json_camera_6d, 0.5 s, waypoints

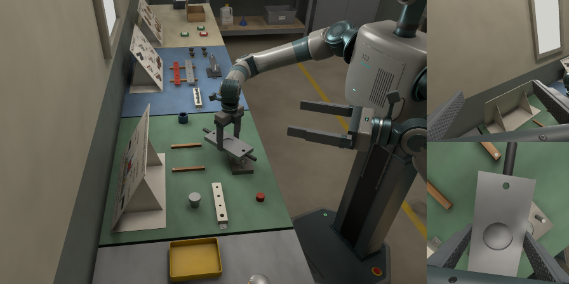R 64 3 1455, 0 79 61, 70 -43 56, 90. L 213 -61 846, -91 -20 37, 41 -52 75, 128. Base. Camera 1829, 0 -79 -61
{"right": {"position": [0.064, 0.003, 1.455], "rotation": [-0.710, -0.432, 0.557, 0.704, -0.431, 0.564], "gripper": 0.090}, "left": {"position": [0.213, -0.061, 0.846], "rotation": [-0.041, -0.835, -0.549, 0.412, -0.515, 0.751], "gripper": 0.128}, "base": [0.000, 0.000, 0.000]}

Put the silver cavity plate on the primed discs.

{"right": {"position": [0.112, 0.005, 1.456], "rotation": [-0.121, -0.606, 0.786, 0.993, -0.070, 0.098], "gripper": 0.080}, "left": {"position": [0.214, -0.062, 0.846], "rotation": [-0.042, -0.834, -0.550, 0.412, -0.516, 0.751], "gripper": 0.128}, "base": [0.000, 0.000, 0.000]}
